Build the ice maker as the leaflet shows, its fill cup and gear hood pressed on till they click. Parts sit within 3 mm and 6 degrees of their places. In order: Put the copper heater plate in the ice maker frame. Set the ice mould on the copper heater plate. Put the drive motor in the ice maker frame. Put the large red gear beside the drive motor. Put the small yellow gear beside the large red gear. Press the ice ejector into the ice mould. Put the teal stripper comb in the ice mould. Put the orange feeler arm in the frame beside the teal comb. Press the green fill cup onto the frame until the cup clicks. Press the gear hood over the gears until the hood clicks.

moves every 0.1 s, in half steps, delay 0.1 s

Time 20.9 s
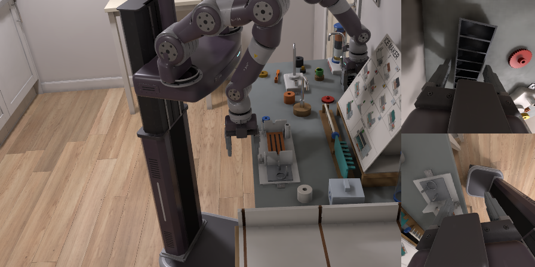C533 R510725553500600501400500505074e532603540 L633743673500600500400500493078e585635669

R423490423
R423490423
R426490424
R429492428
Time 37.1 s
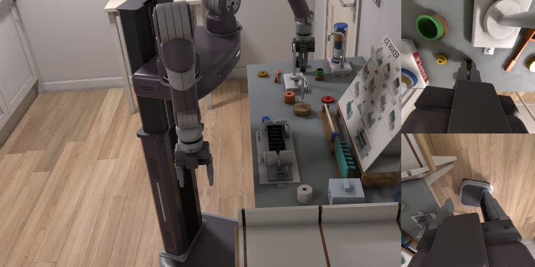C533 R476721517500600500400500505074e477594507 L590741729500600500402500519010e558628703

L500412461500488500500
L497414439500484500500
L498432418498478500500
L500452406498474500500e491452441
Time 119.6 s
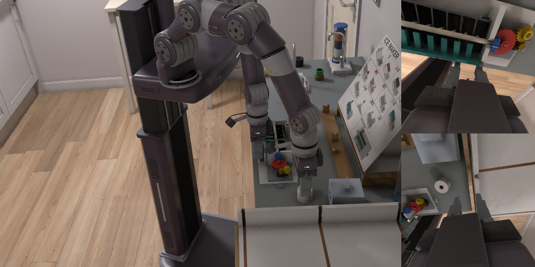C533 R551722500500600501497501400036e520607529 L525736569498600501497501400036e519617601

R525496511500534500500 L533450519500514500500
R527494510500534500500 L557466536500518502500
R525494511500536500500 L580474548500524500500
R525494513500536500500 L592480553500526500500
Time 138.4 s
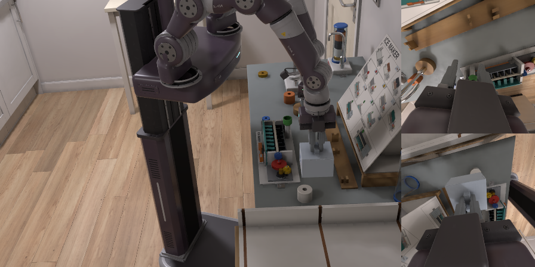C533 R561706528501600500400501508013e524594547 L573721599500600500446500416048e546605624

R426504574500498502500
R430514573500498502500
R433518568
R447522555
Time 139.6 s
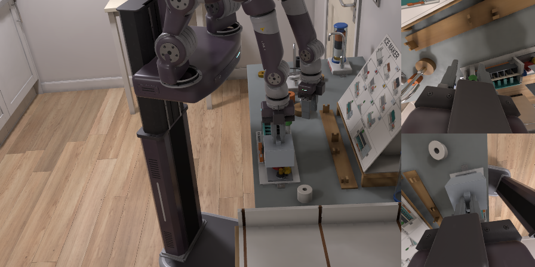C533 R539714551500600500400500506013e519590558 L573721599500600500446500416048e546605624

hold
hold
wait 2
R500504502
R502512502
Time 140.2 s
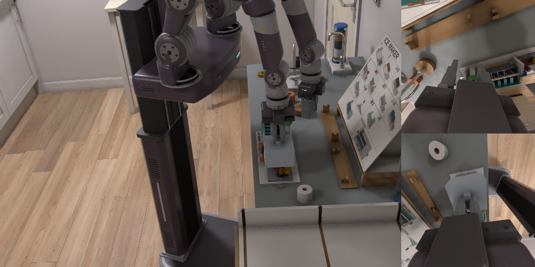C533 R539714551500600500400500506013e519590558 L573721599500600500446500416048e546605624

R500522502
R499532504
R499538504
R498540502
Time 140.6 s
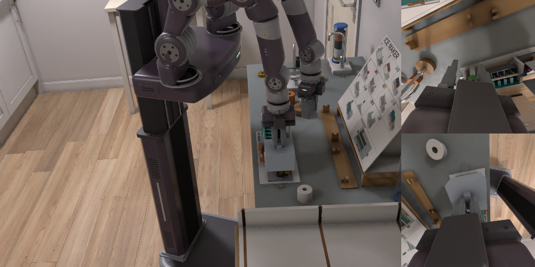C533 R540719551500600500400500506013e522594557 L573721599500600500446500416048e546605624

R498536502
R498526502
R499518504
R499512504
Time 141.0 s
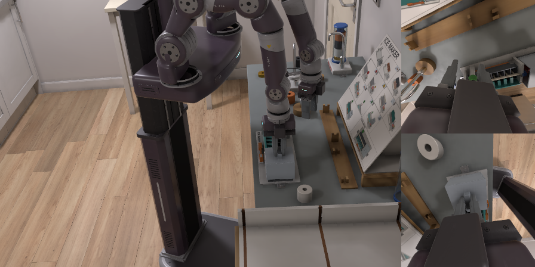C533 R540728551500600500400500506013e525601556 L573721599500600500446500416048e546605624

R498510502
R498506500
R500502500500500498500
hold
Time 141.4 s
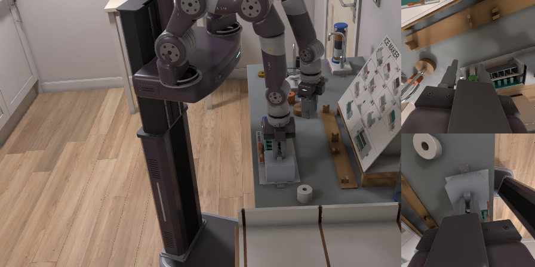C533 R540730552500600500400500505013e527603556 L573721599500600500446500416048e546605624

hold
R500504500
R500506500
R500510500
R500516500
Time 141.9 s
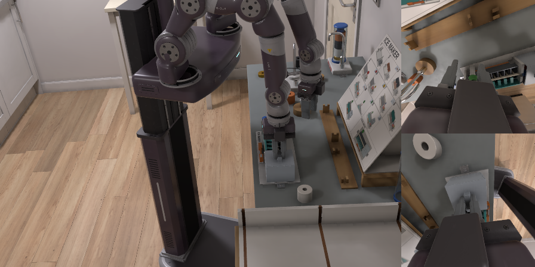C533 R540730552500600500400500506013e527603556 L573721599500600500446500416048e546605624

R500520500
R500522500
hold
R500520500
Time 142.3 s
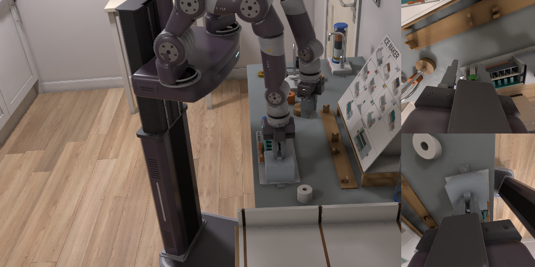C533 R540730552500600500400500506013e527604556 L573721599500600500446500416048e546605624

R500514500
R500508500
R500506500
hold
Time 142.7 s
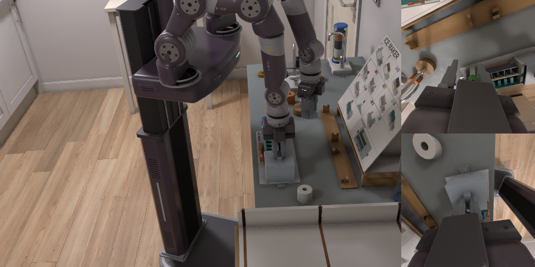C533 R540730552501600500400501506013e527604556 L573721599500600500446500416048e546605624

hold
R500500500
R500496500
R500494500
hold
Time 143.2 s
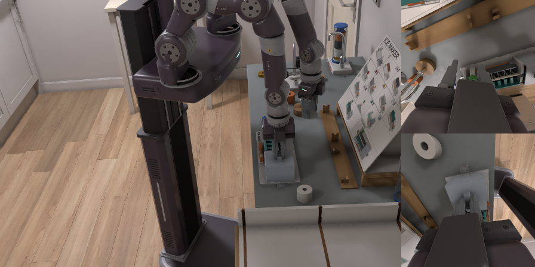C533 R540730552500600500400500506013e526604556 L573721599500600500446500416048e546605624

hold
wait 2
R500494500500500500523
hold
hold
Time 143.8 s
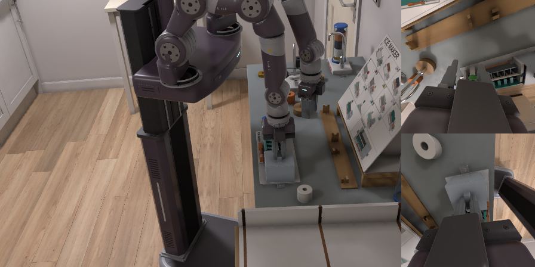C533 R540730552501600500400501506028e526603556 L573721599500600500446500416048e546605624

hold
hold
R498500502
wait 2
R498488500
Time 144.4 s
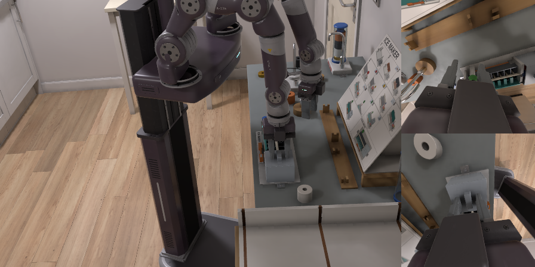C533 R540730552500600500400500506036e526603556 L573721599500600500446500416048e546605624

R496476501
R489458505
R477442509
R464434512
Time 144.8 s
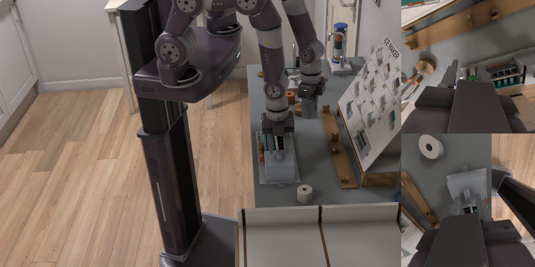C533 R539723552501600500400501506036e524598557 L573721599500600500446500416048e546605624

R456436514
R458446513
R464458512
R475472510
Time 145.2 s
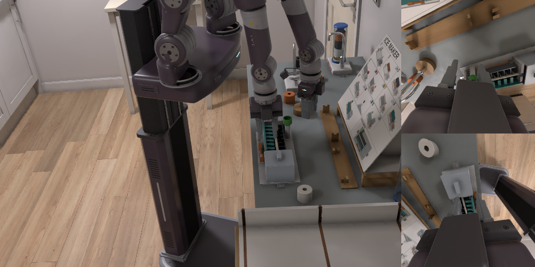C533 R531710554501600500400501506036e514586560 L573721599500600500446500416048e546605624

R485482507
R491492504
hold
hold
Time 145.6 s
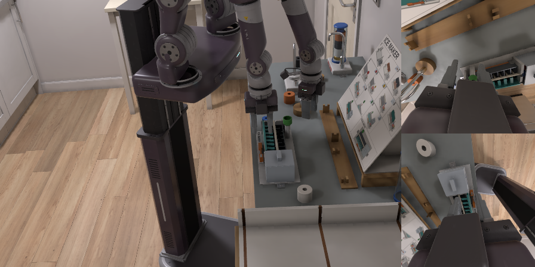C533 R528707555501600500400501506036e510582561 L573721599500600500446500416048e546605624

hold
hold
hold
hold
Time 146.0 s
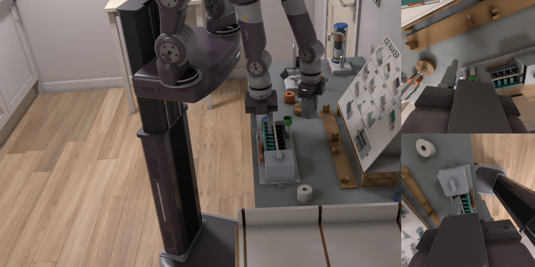C533 R528707555500600500400500506036e510582561 L573721599500600500446500416048e546605624

hold
hold
hold
hold
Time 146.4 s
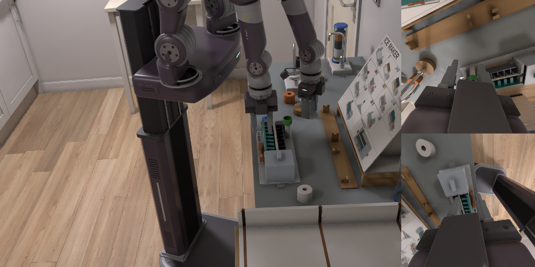C533 R528707555500600500400500506036e510582561 L573721599500600500446500416048e546605624

done
